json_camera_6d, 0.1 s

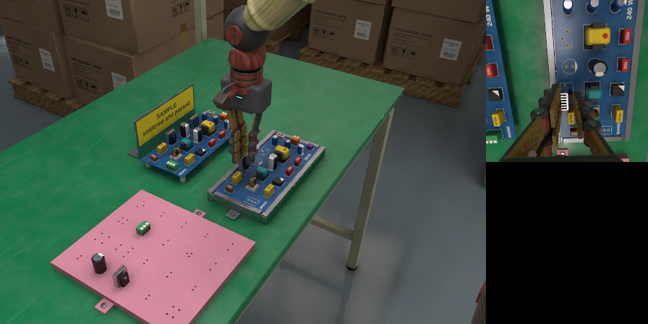R 4 -18 1012, -1 80 59, 85 32 -42, 16. Camera 659, 1 -80 -60
{"arm": {"position": [0.004, -0.018, 1.012], "rotation": [0.530, -0.500, 0.685, 0.848, 0.323, -0.420], "gripper": 0.016}}

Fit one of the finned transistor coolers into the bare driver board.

{"arm": {"position": [0.005, -0.015, 1.015], "rotation": [0.530, -0.500, 0.685, 0.848, 0.323, -0.420], "gripper": 0.012}}
